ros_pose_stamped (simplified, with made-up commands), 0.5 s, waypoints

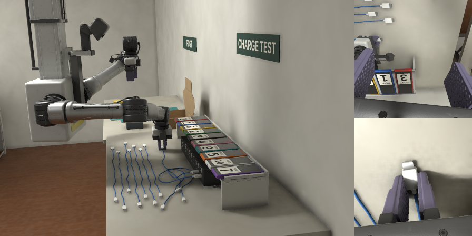R 486 59 15, -2 11 -99, 98 22 0, 16. L 330 207 347, 0 0 -100, 0 100 0, 94. Base. Camera 685 -1866 613, -6 97 -23, 100 5 -3
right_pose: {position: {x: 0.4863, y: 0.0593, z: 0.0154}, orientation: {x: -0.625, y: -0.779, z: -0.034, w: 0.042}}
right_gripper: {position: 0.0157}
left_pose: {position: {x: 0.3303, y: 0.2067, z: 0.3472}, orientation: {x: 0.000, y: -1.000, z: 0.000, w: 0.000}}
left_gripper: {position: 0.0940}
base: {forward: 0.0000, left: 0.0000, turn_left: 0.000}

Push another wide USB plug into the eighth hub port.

right_pose: {position: {x: 0.4880, y: 0.0293, z: 0.0554}, orientation: {x: -0.666, y: -0.744, z: -0.037, w: 0.040}}
right_gripper: {position: 0.0000}
left_pose: {position: {x: 0.3294, y: 0.2069, z: 0.3472}, orientation: {x: 0.000, y: -1.000, z: 0.000, w: 0.000}}
base: {forward: 0.0002, left: 0.0000, turn_left: 0.001}
